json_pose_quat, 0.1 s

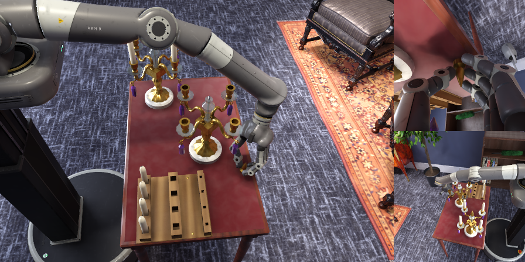R 703 -178 35, -27 -33 -90, 73 -68 3, 15, tips 0 -18 175, 30 12 177, 0 20 178, -30 16 177. Base. Camera 421 -699 917, 12 62 -78, 98 -17 2
{"arm": {"position": [0.703, -0.178, 0.035], "rotation": [0.103, 0.896, 0.387, -0.193], "gripper": 0.015, "thumb": [0.000, -0.018, 0.175], "index": [0.030, 0.012, 0.177], "middle": [0.000, 0.020, 0.178], "ring": [-0.030, 0.016, 0.177]}, "base": [0.000, 0.000, 0.000]}

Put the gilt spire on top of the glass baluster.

{"arm": {"position": [0.703, -0.178, 0.042], "gripper": 0.000, "thumb": [0.000, -0.014, 0.174], "middle": [0.000, 0.015, 0.177]}}
